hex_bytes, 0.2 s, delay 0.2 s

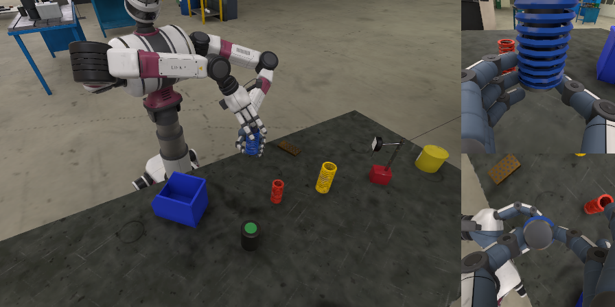R 64 478 710, 49 87 6, 15 -1 -99, 24, tips 0 -21 144, 23 78 145, 0 20 146, -23 78 145. L 66 626 718, 5 5 -100, -100 0 -5, 37, tips 0 27 144, 23 -29 146, 0 -28 146, -23 -22 145. Camera 728, -2 66 75, 100 3 0

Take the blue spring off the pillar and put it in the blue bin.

800800800800800800ED28008008008008008008007FA7EC8008008008227CF7FF8067FF815BA0800811809800800800800800800800800800
